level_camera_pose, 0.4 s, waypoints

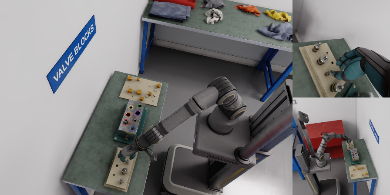R -6 924 362, 0 100 0, -99 0 -15, 16, tips 13 25 105, 20 54 105, 5 54 105. Base. Camera 1018, 7 78 62, 100 -9 0
R499731341500600500401500485016t500500500i500500500m500500500 B500500500

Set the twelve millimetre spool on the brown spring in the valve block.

R499738341500600500401500485016t500502500i500499500m500499500
